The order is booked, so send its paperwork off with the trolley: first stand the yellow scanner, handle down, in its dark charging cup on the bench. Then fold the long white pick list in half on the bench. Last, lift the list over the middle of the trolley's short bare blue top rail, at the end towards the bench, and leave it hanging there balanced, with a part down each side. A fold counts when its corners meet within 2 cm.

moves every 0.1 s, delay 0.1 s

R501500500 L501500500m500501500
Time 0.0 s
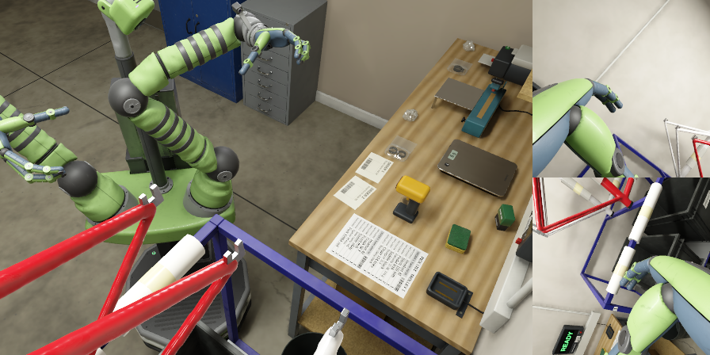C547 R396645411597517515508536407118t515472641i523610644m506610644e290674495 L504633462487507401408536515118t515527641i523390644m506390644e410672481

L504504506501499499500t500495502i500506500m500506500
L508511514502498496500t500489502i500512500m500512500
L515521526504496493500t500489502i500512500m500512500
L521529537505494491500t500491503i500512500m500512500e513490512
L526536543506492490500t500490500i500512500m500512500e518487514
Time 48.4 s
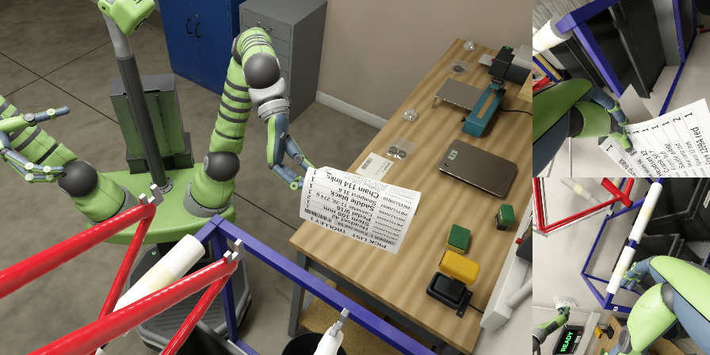C547 R396645411597517515508536407118t515472641i523610644m506610644e290674495 L528650389576518438556434550000t515466646i524454644m506456644e491660521

L469476447503507507500
L471483446504508507500
L478498450507509506500
L487513458509510502500
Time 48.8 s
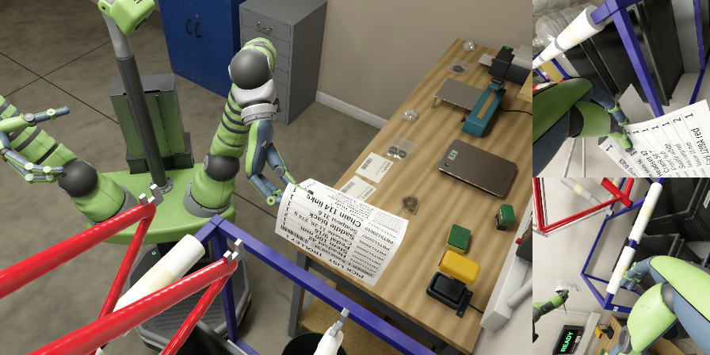C547 R396645411597517515507536407118t515472641i523610644m506610644e290674495 L517643370569527433565437541000t515466646i524454644m506456644e496658498

L499529474510509497500
L509540489510509492500
L516547500510508490500
L517547504510508489500
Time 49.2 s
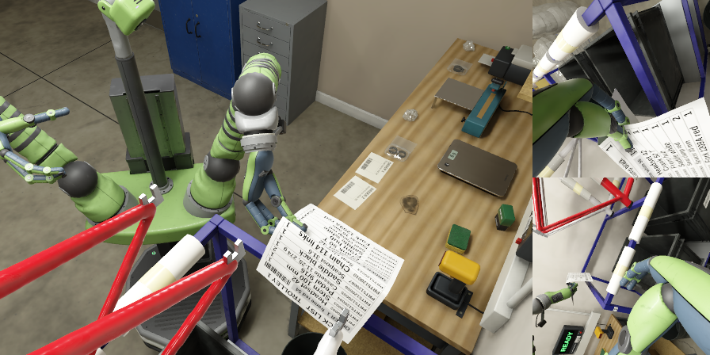C547 R396645410597517515508536407118t515472641i523610644m506610644e290674495 L516653361563533430566430526000t515466646i524454644m506456644e498660486

L516545503510507489500
L513541503511507489500
L510536502511506489500
L508532503511505489500
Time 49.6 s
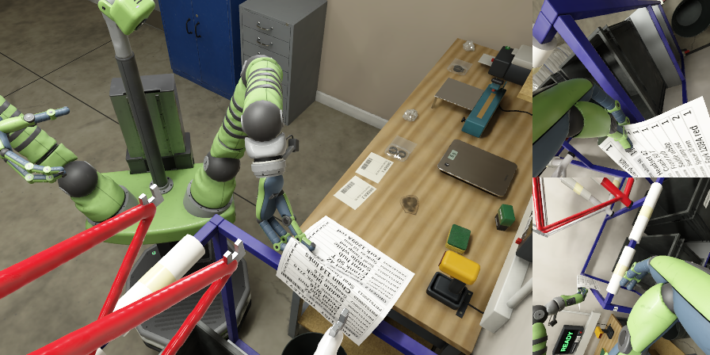C547 R396645411597517515508536407118t515472641i523610644m506610644e290674495 L521669361561533428557419511000t515466646i523454644m506456644e499659490

L506529502510504489500
L506526502510504489500
L505525502509503490500
L504520499507502491500
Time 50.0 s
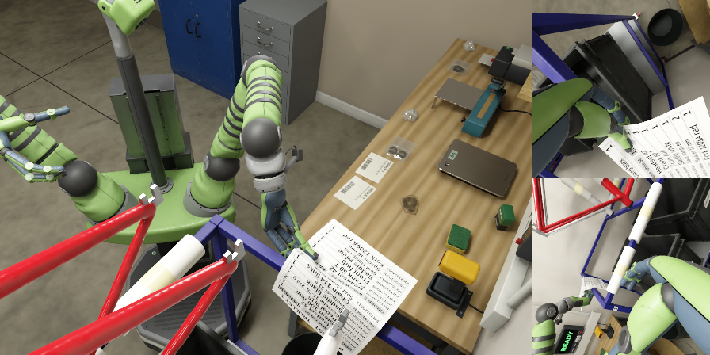C547 R396645411597517515508536407118t515472641i523610644m506610644e290674495 L523679362561534429547412498000t515466646i523454644m506457644e499659489

L502510501504501495500t501492500i499505498m500503498
Lt501494499i499504498
L500500502
hold
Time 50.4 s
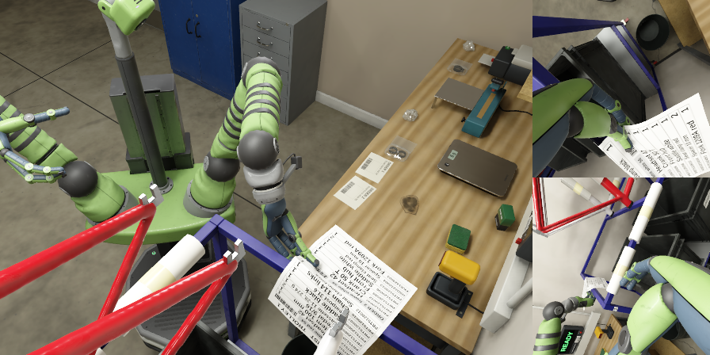C547 R396645410597517515508536407118t515472641i523610644m506610644e290674495 L524683362562534430541409493000t515466646i524454644m506457644e499660488

Lt500494500
hold
hold
L500499502
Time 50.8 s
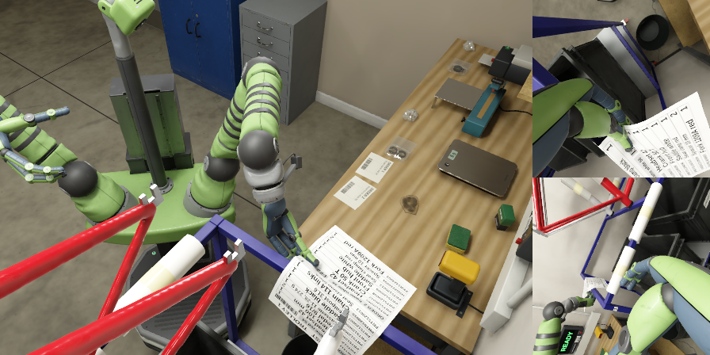C547 R396645411597517515508536407118t515472641i523610644m506610644e290674495 L524683362562534430541409493000t515466646i524454644m506456644e499660488

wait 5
L500500502m500503498
Lt500501500i499497499m500495499
L500501502t500515501i500484500m500484500
L500502501t500523501i500479500m500479500
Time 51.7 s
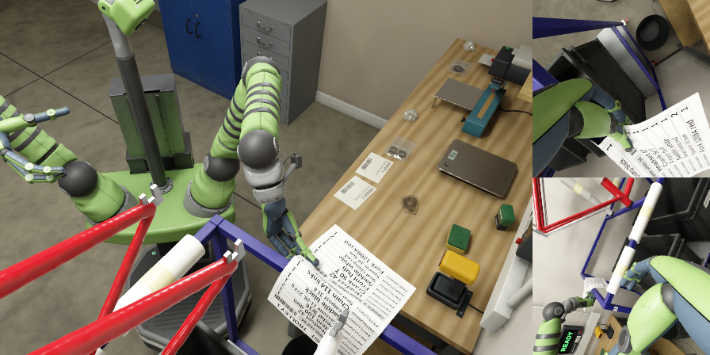C547 R396645411597517515508536407118t515472641i523610644m506610644e290674495 L524683363562534430541409493000t515466646i524453644m506455644e499660489

L499508501t500522500i500479500m500477500
L498514502
L496519504
L494520507
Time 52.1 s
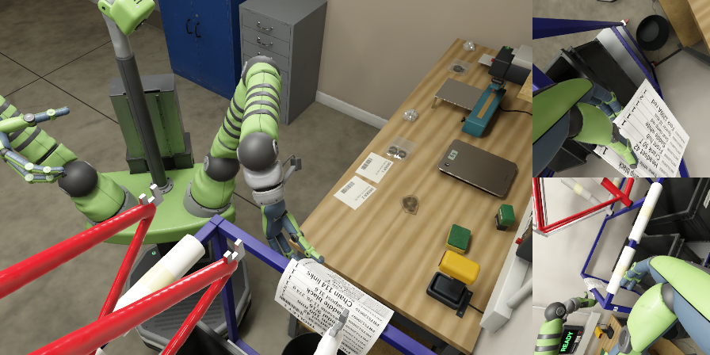C547 R396645411597517515508536407118t515472641i523610644m506610644e290674495 L524686363562534430541409493044t515489647i523430644m506430644e499660489

L488515514
L482507521
L480498530
L483492537
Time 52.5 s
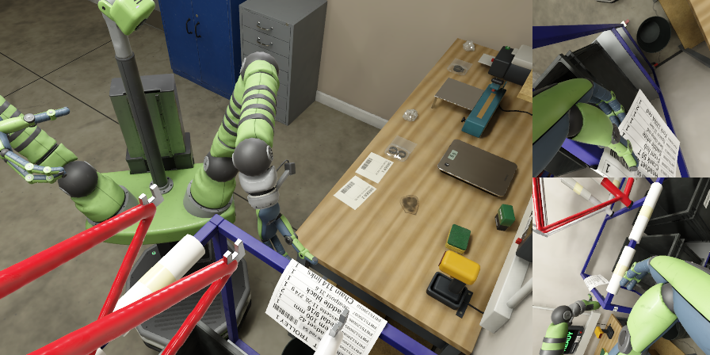C547 R396645410597517515508536407118t515472641i523610644m506610644e290674495 L520691366563534430541409493047t515490646i523429644m506428644e498659494

L492486545
L500481549e484499545
L507478550
L508479547
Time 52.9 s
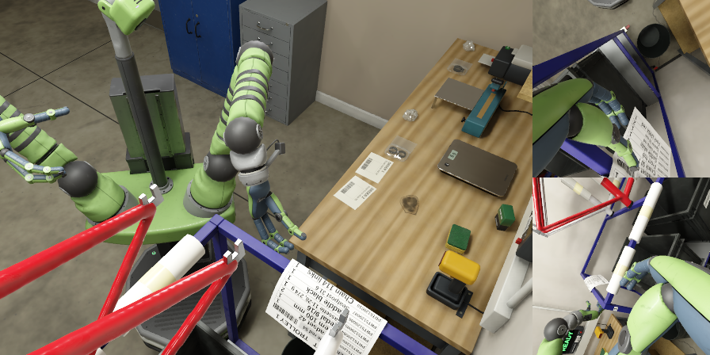C547 R396645411597517515508536407118t515472641i523610644m506610644e290674495 L517687380562533429541409493047t515490646i523429644m506428644e494658508

L507482537
L505487527
L503493515
hold
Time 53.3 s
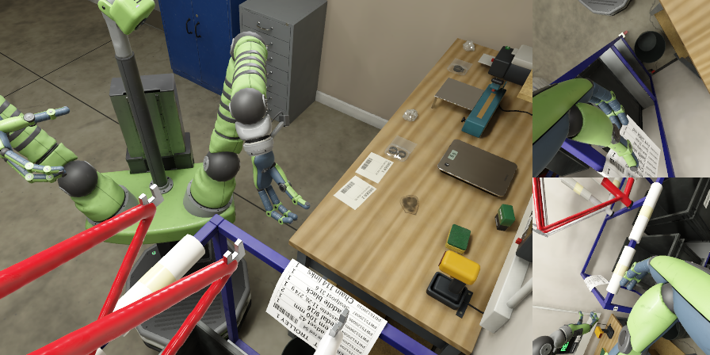C547 R396645411597517515508536407118t515472641i523610644m506610644e290674495 L519681394562534429541409493047t515490646i523429644m506428644e490659520

hold
hold
hold
hold
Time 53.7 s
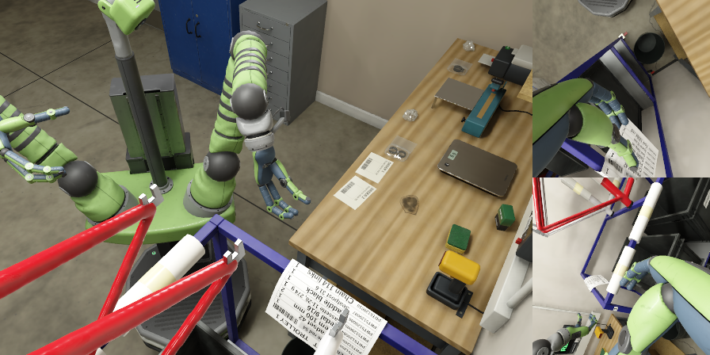C547 R396645411597517515508536407118t515472641i523610644m506610644e290674495 L519680396563534430541409493047t515490646i523429644m506428644e489660521

hold
hold
L501500500
hold
hold
L500499500
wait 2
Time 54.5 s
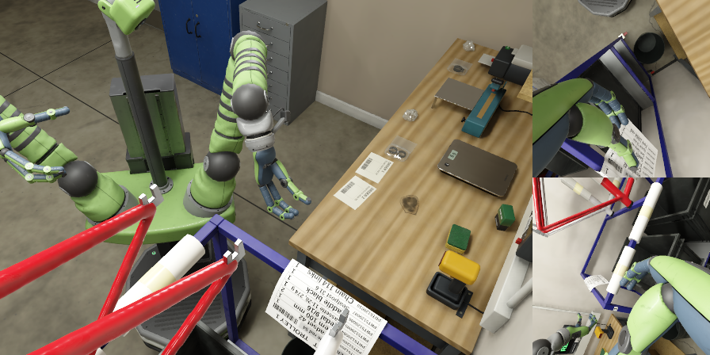C547 R396645411597517515508536407118t515472641i523610644m506610644e290674495 L520680396562534430541409493047t515490646i523429644m506428644e490660521

hold
hold
hold
hold
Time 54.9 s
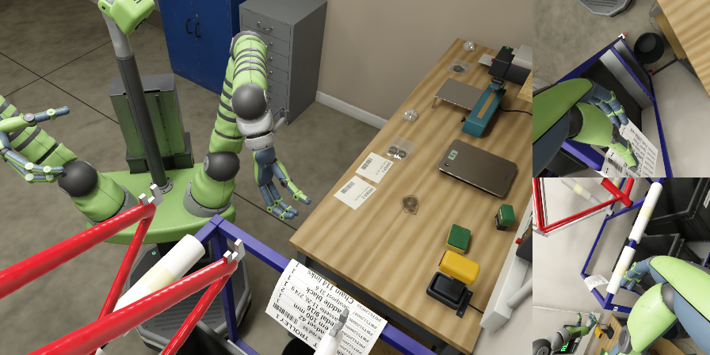C547 R396645411597517515508536407118t515472641i523610644m506610644e290674495 L520680396562534430541409493047t515490646i523429644m506428644e490659521

done
